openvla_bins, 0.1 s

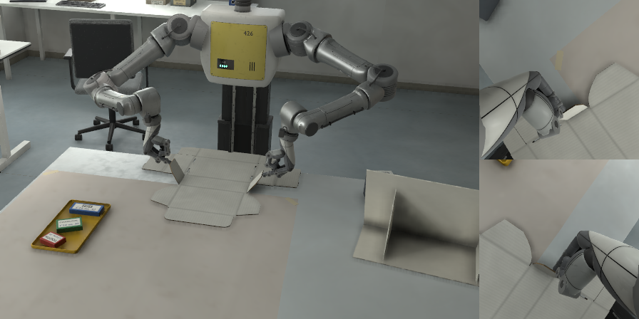R -246 8 2047, 71 68 18, -68 59 43, 0, tips 23 48 87, 19 51 134, 7 47 80, -11 44 71. L 90 47 1996, -75 52 41, -63 -75 -22, 0, tips 22 -48 87, 19 -52 135, 6 -47 80, -11 -43 71. Base. Camera 975, 3 -90 -44

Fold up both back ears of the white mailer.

135 127 126 128 128 128 0 128 128 128 128 128 128 128 128 128 128 128 128 121 125 128 128 128 128 0 128 128 128 128 128 128 128 128 128 128 128 128 128 128 128
